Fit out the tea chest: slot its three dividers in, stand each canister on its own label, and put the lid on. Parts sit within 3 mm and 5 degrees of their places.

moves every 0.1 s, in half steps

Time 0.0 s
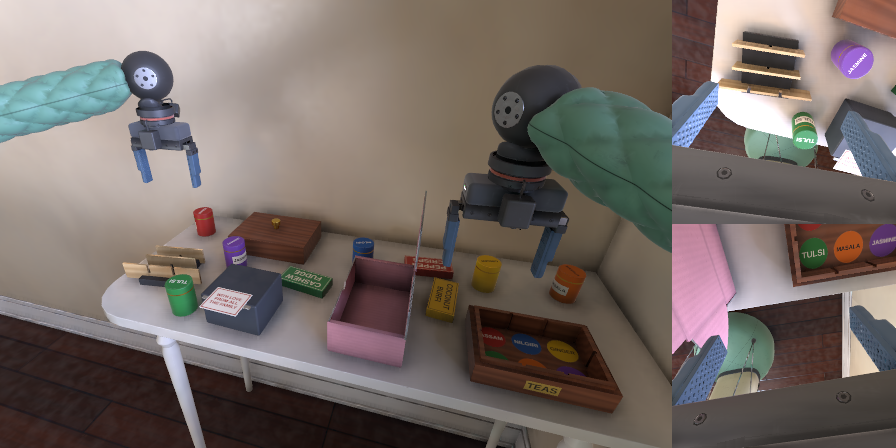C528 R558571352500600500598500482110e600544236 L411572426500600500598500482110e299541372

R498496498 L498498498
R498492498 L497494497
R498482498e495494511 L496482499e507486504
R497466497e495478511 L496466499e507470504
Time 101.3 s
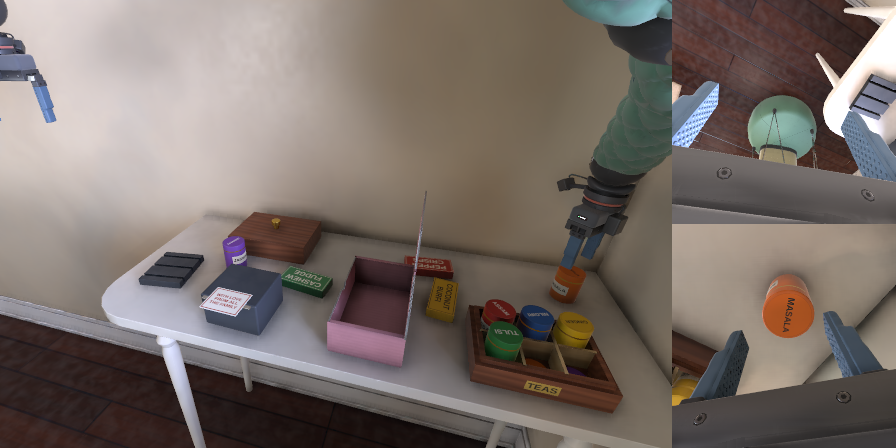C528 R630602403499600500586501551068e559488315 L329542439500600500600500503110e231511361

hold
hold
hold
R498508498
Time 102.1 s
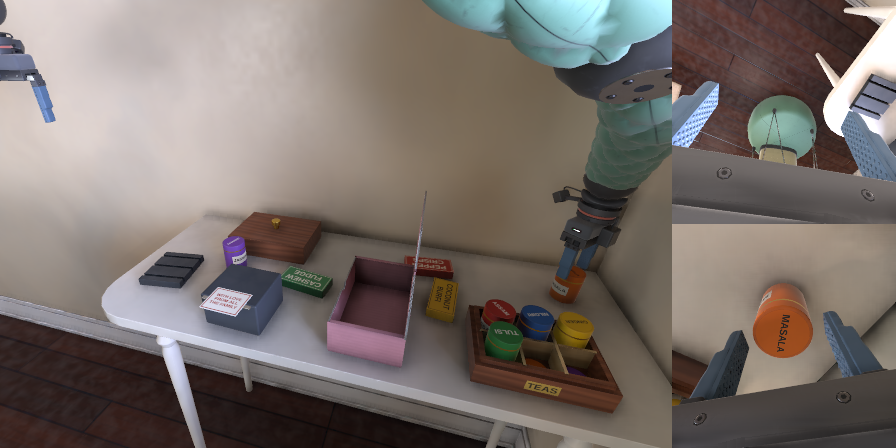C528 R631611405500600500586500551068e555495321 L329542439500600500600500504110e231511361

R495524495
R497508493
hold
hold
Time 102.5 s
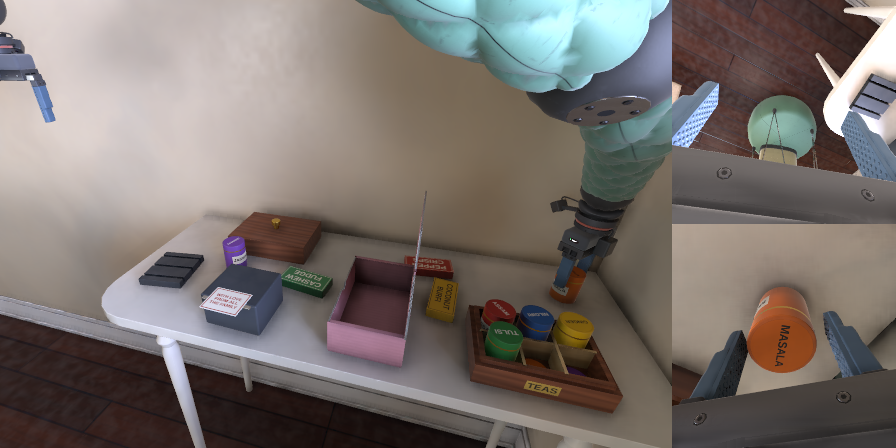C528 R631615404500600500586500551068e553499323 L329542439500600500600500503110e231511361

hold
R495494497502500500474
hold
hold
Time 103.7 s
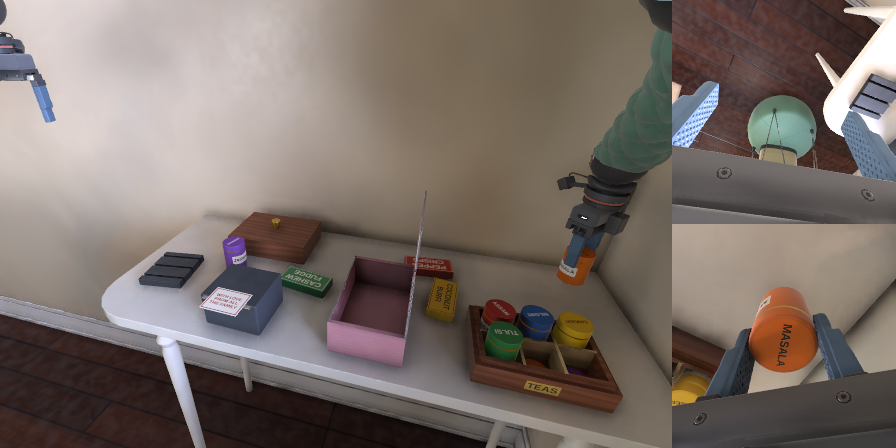C528 R628598401501600501586499551051e563481308 L329542439500600500600500504110e231511361

R445430433500500502500
R437450425
R432468416
R431480413
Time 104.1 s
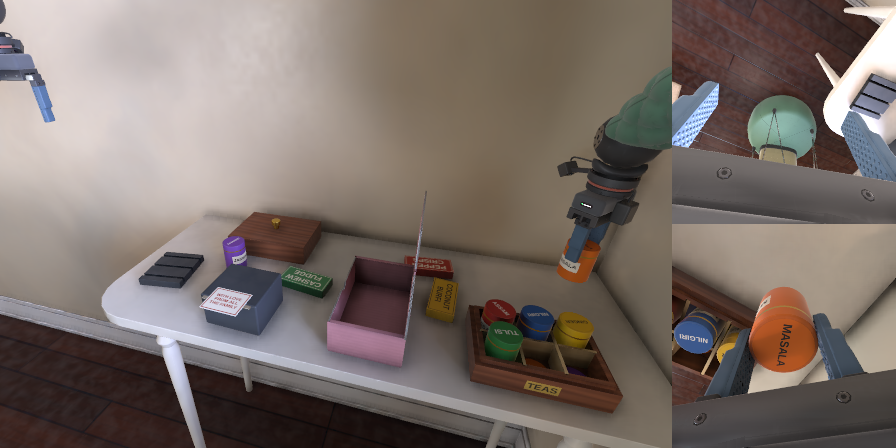C528 R616588386501600501586499551051e569465287 L329542438500600500600500503110e231511361

R429490413
R429496413
R429500413
R429502411
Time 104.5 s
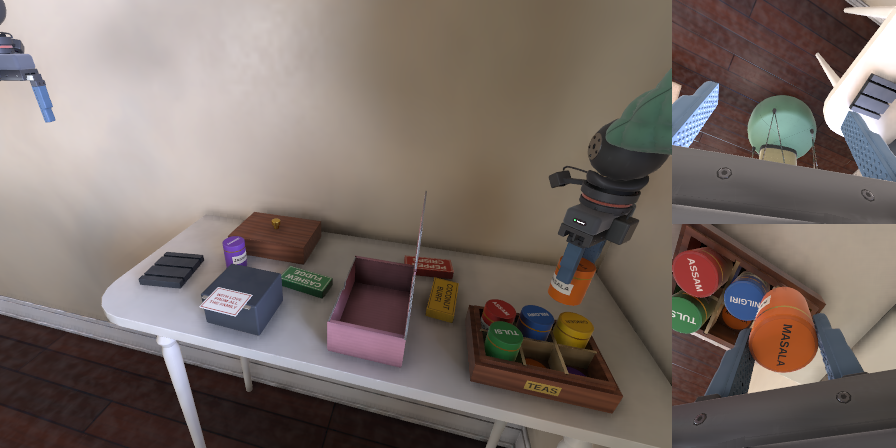C528 R602587368500600501586499551051e570452273 L329542439500600500600500503110e231511361

R432506416
R439510423
R455516443
R473516465
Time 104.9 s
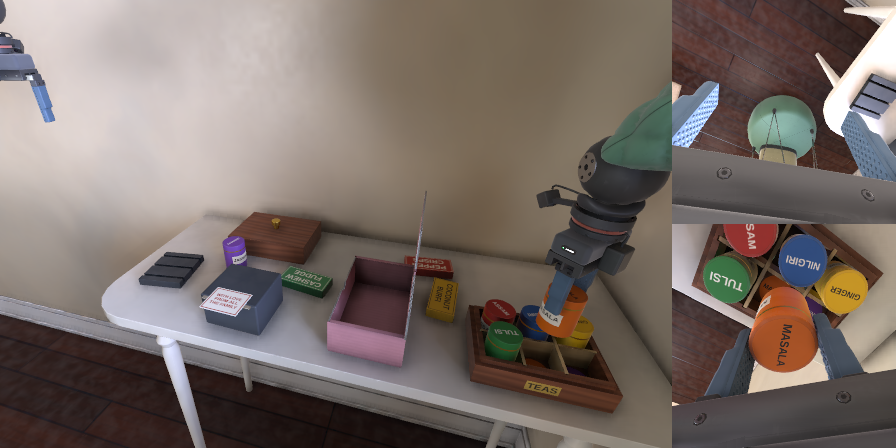C528 R591590353500600501586500551051e570444266 L329542438500600500600500504110e231511361

R485510484
hold
R498496498
hold
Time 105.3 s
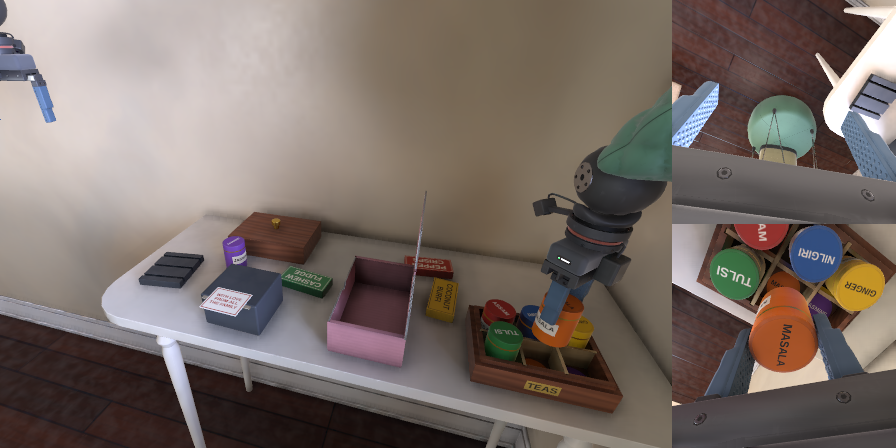C528 R589592352500600500586500551051e570444266 L329542439500600500600500503110e232511361

hold
hold
hold
R496494499
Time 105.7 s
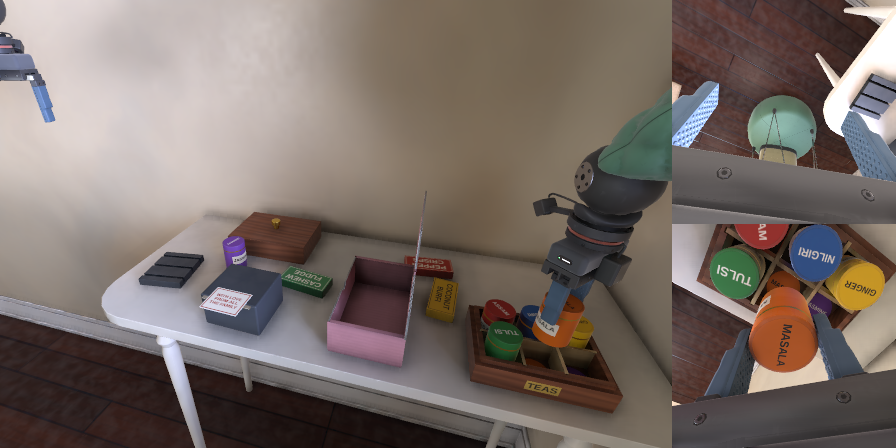C528 R589592352500600500586500551051e570444266 L329542439500600500600500503110e231511361

hold
hold
hold
R498516498
R498536498
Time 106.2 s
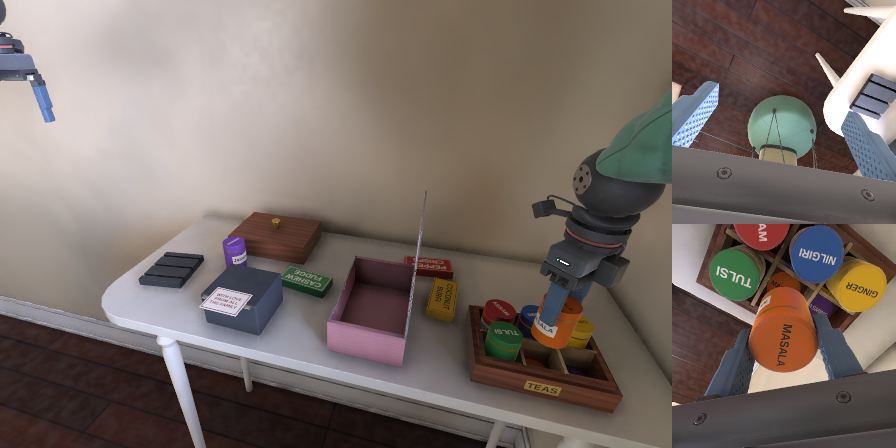C528 R589592352500600500586500551051e570444266 L329542439500600500600500503110e231511361

R498552498
R500554498
R498558500500500500500
R498556498
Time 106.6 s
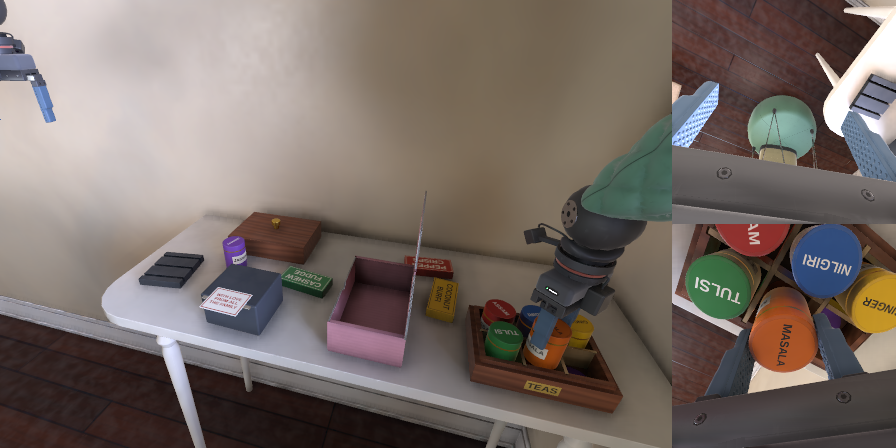C528 R589605352500600500586500551051e570451272 L329542439500600500600500503110e232511361

R497546497
R498530498
R498514498
hold
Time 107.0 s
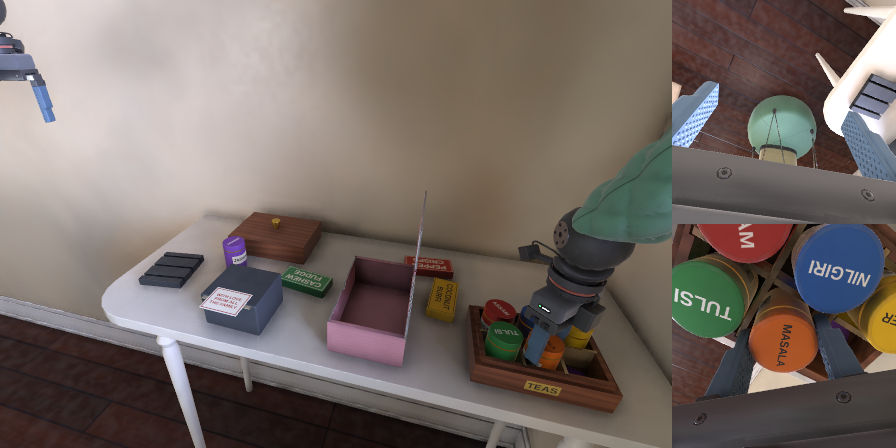C528 R589612352500600500586500551051e570456276 L329542439500600500600500503110e231511361

hold
hold
R498498498500500500517
hold
hold
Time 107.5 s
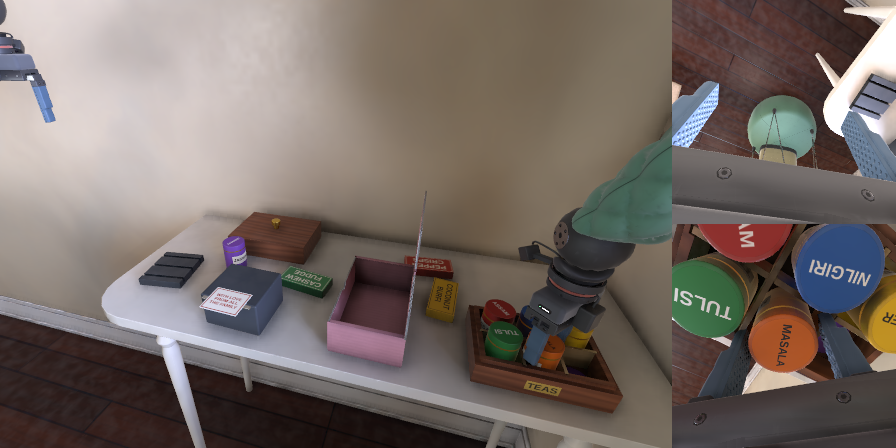C528 R589613352500600500586500551068e570456276 L329542439500600500600500504110e232511361

hold
hold
R498494500
R498490500
R498476498
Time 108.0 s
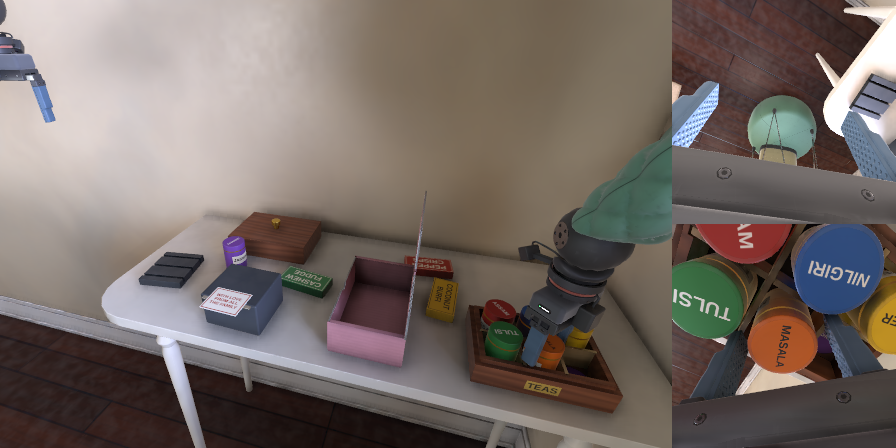C528 R589612352500600500586500551068e570456276 L329542439500600500600500504110e231511361

R496458499
R489430504
R474410509e499470465
R460400516500502500500
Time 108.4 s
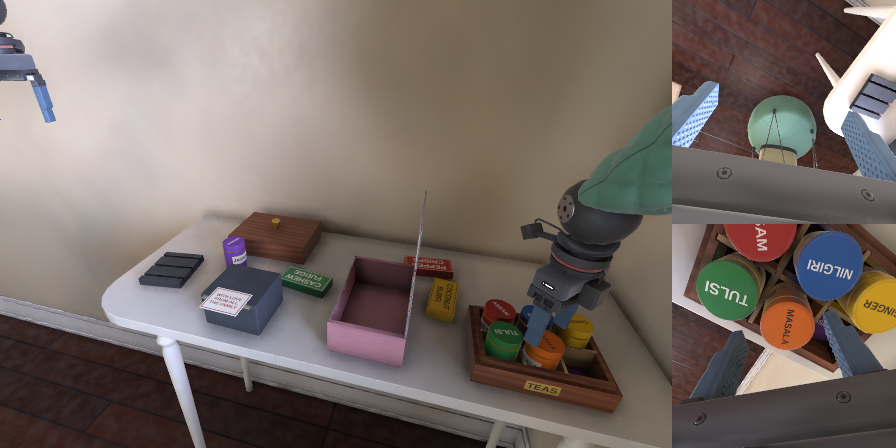C528 R588603353500600500586500551068e570449270 L329542439500600500600500503110e231511361

R445402525
R436408529500504500500
R434410533500504500500
R434412533500504502500
